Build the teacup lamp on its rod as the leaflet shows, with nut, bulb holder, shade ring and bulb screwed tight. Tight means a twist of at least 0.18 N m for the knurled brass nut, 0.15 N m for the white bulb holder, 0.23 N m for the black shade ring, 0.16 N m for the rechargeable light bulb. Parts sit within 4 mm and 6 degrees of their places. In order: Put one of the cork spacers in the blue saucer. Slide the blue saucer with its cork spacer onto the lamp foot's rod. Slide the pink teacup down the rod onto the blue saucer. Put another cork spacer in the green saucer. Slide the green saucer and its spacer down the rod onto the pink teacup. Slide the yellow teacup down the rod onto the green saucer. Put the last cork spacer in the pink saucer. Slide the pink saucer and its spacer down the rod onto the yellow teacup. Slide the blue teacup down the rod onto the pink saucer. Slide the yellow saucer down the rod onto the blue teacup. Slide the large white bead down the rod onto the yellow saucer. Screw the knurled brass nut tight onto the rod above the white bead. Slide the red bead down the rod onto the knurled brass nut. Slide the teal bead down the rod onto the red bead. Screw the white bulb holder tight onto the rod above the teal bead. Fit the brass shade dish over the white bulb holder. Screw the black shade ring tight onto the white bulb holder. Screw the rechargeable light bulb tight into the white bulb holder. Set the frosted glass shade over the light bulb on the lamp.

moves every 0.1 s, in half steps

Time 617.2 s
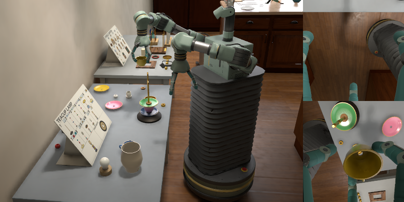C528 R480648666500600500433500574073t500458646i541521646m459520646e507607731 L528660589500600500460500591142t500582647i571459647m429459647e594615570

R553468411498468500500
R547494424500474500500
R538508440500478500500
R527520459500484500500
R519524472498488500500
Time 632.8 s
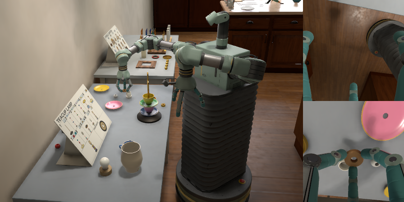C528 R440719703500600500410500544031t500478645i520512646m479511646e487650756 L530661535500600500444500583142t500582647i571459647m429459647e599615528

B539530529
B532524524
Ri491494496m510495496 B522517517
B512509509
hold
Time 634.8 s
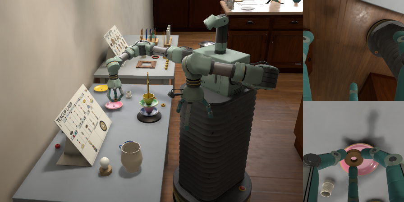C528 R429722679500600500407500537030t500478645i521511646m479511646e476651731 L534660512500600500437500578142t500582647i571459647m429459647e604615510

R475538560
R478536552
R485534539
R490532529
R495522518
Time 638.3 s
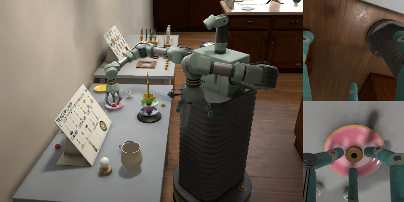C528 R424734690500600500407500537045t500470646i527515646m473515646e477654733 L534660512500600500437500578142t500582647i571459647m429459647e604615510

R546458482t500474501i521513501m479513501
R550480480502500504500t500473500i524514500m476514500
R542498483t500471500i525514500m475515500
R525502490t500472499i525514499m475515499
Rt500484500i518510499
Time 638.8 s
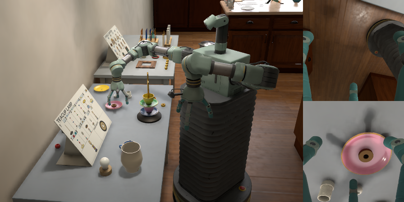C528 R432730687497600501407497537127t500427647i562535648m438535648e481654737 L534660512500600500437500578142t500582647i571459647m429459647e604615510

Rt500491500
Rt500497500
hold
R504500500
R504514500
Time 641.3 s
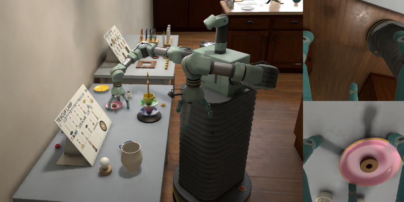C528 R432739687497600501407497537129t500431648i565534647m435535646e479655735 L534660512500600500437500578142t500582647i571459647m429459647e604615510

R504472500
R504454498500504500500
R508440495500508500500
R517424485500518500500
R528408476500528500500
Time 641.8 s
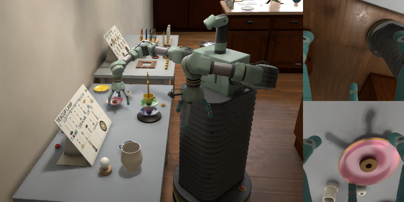C528 R434728685498600501410498543128t500431648i565534647m435534646e481654737 L534660512500600500437500578142t500582647i571459647m429459647e604615510

R541388465502542500500
R550374458502552500500
R556364453502560498500
R561360449500564498500e484464479 Le494504499
R563356449500566498500
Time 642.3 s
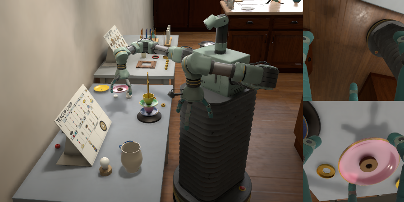C528 R445701676499600502434498575128t500431648i565534647m435534646e480649736 L534660512500600500437500578142t500582647i571459647m429459647e604615510

R563354449502566498500
R563354449502566498500
R563356447502566498500
R563356447502566498500
R563358447504566498500
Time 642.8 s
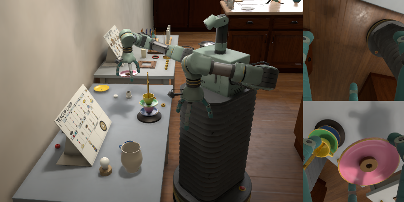C528 R457671665501600503477497597128t500431648i565534647m435534646e475638728 L534660512500600500437500578142t500582647i571459647m429459647e603616510

R567368443504572498500e483408434
R573390438504578500500e490408433
R578426436504582500500e493424439
R578464436504582500500e487452439
R569494446504572500500
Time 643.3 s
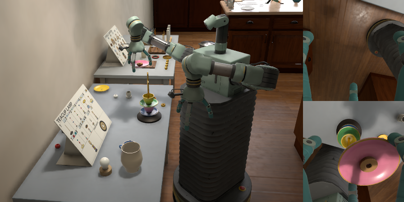C528 R473653652503600505534494594128t500431648i565534647m435534646e473622715 L534660512500600500437500578142t500582647i571459647m429459647e603616510

R556510455504560500500
R541520467502546498500
R530524476502534498500
R519518488
R510508495500508500500
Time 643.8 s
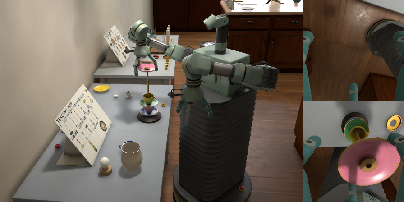C528 R480658646504600506559493581128t500431648i565534647m435534646e469623708 L534660512500600500437500578142t500582647i571459647m429459647e603616510

R506500499
hold
hold
hold
hold
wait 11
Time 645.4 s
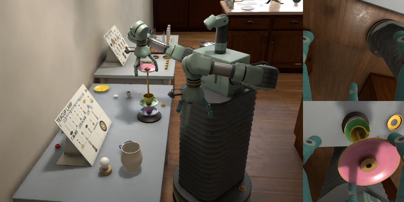C528 R480658646504600506559493580128t500431648i565534647m435534646e469624707 L534660512500600500437500578142t500582647i571459647m429459647e604616510

R504506502
R504516502
R504522502
R502524500
R502524500
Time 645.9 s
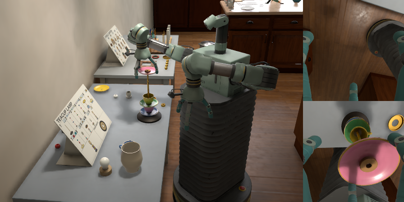C528 R480661646504600506559493580128t500431648i565534647m435534646e468626708 L534660512500600500437500578142t500582647i571459647m429459647e604616510

R502528502
R502536502
R504546502
R504558500502500498500
R502566500506500495500
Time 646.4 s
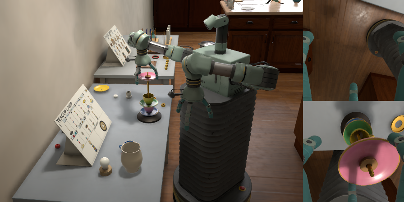C528 R480670646504600506559493580128t500431648i565534647m435534646e467632709 L534660512500600500437500578142t500582647i571459647m429459647e604616510

R502578500515500489500
R500588498523500484500
R502594498521500486500
R502594498513500491500
R504584502
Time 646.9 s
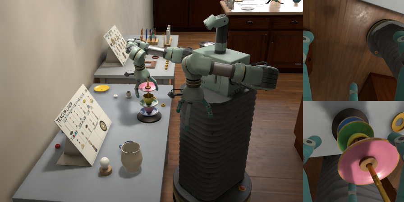C528 R480691646514597519557477578128t500431648i566533647m435534647e464640704 L534661512500600500437500578142t500582647i571459647m429459647e604616510

R504570502
R502550502500502500500
R502534500
R502520500
R502510500
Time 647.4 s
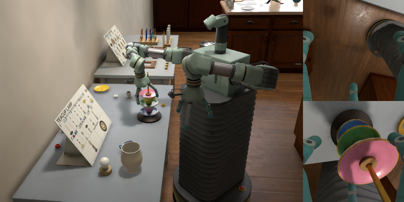C528 R480701646514597519558477578128t500431648i566533647m435533647e463647705 L534660512500600500437500578142t500582647i571459647m429459647e604616510

R502504500
Ri490498502m510498502
R504500500t500497500i494500502m506500502
Rt500492499i500504501m500504501
Rt500489499i504506500m495507500
Ri504506500m495506500
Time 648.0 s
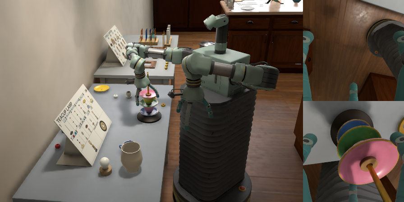C528 R480702646514597519558476578141t500421647i569538647m432539647e463647704 L534660512500600500437500578142t500582647i571459647m429459647e604616510

R502498502i503505499m496504499
Ri501502500m499501500
Ri499500500
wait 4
R502498502
hold
hold
R500474498
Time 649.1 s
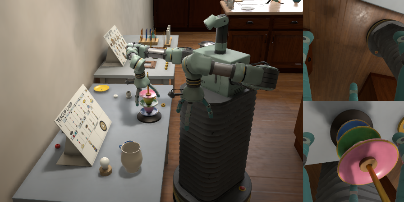C528 R480702646514597519558477578142t500419647i570540647m430541647e463647705 L534660512500600500437500578142t500582647i571459647m429459647e604616510

R497452492t500504500i496498500m503498500
R482438472t500512500i490494500m510494500
R468442453498498502500i490494500m510494500
R450452428496498504500t500509499i491494499m509495499
R438462406494496503500t500506500i491495500m509495500
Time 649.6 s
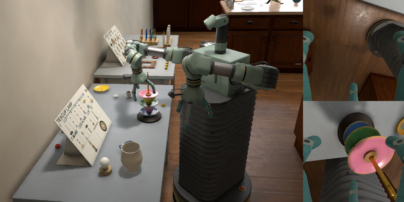C528 R475692639513598518558478579121t500431647i559534647m441534647e462641699 L534660512500600500437500578142t500582647i571459647m429459647e604616510

R441478393492484503500t500505500i490494500m510494500
R451494389490472501500t500505500i495498500m504498500
R472512399490462501500t500507500i496498500m504498500
R487526411488456499500t500508500i498499500m503498500
R497532419488454499500t500502501i490494500m509494500
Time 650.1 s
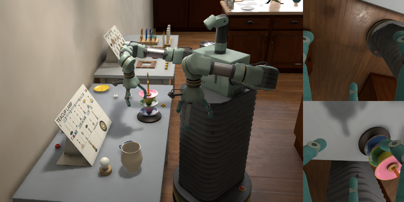C528 R465692617510599514541483590101t500441647i550529647m449529647e460638679 L534661512500600500437500578142t500582647i571459647m429459647e604616510

R500534424488452499500t500499500i498499500m502499500
R502534426490452499500t500502500
R502534426490452499500t500503499
R502534426492454499500i502501500
R500534428492454499500
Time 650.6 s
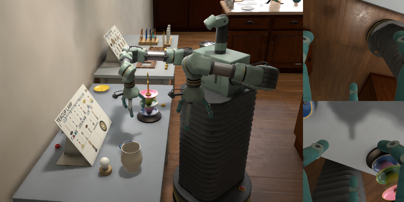C528 R465700600507599510507489599095t500444647i548528647m452528647e460642665 L534660512500600500437500578142t500582647i571459647m429459647e604616510

R500532428490454501500
R500532428490452501500
R502534426490452501500
R502534426492452501500
R502534428492452501500
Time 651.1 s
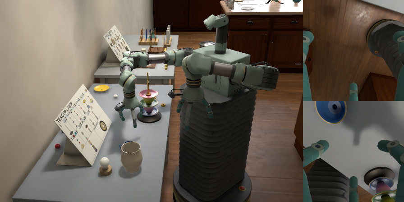C528 R465707584505600506472495596096t500444646i548528647m452528647e463645651 L534660512500600500437500578142t500582647i571459647m429459647e604616510

R500534428492452501500
R500534428492452503500
R500532428494454503500
R502534430494454503500
R502536434494456503500
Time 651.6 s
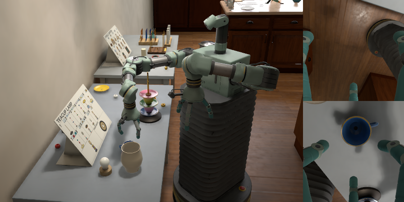C528 R465714569502600503443499582096t500444646i548528647m452528647e468649637 L534660512500600500437500578142t500582647i571459647m429459647e604616510

R501538444494462503500
R502538456496472504500
R500528474498482502500
hold
R500502500
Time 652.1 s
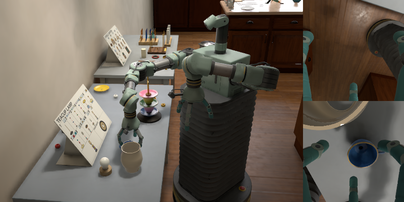C528 R465722559500600501426499567096t500444646i548528647m452528647e473653628 L535661512500600500437500578142t500582647i571459647m429459647e604616510

hold
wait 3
R500498504
R499498506
hold
hold
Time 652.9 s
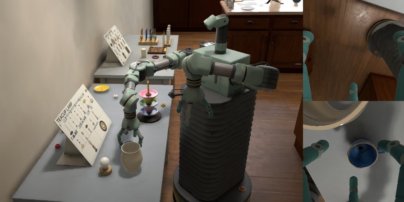C528 R464722559500600501425500567096t500444646i548528647m452528647e473653628 L535660512500600500437500578142t500582647i571459647m429459647e604616510

hold
R503516506
R503532508498498500500
R503542508
R501536506
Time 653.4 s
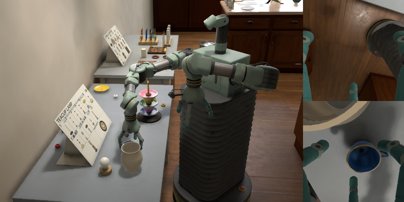C528 R465728559500600500425500566096t500444646i548528647m452528647e473656629 L535660512500600500437500578142t500582647i571459647m429459647e604616510

R502528504
R502520504t500504500i497498500m503498500
R502512502t500512500i490494500m510494500
Ri490494500
Rt500511500i490494500m510494500
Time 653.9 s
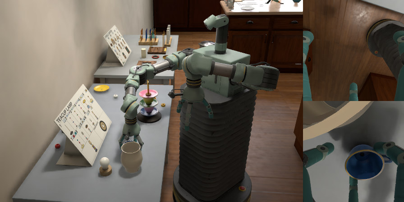C528 R465732560500600500425500566079t500453647i542524647m458524647e473659629 L535660512500600500437500578142t500582647i571459647m429459647e604616510

Rt500499500i499499500m501499500
Rt500501500i494498499m506498499
Rt500502499i492497498m508497498
Rm508496499
Rt500506499i489496498m510495498
Rt500504500m510496499
